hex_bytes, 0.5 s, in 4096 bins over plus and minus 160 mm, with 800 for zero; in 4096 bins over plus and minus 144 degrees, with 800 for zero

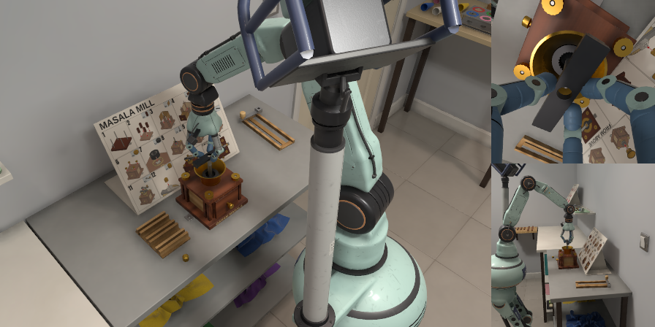R -94 850 945, 3 100 -3, -70 4 71, 24, tips 0 -25 146, 13 8 145, -16 9 145. Base. Camera 1049, 1 68 73, 100 -2 0

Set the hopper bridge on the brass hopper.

80680F904800800800F0F800800800800800800800800800800800800
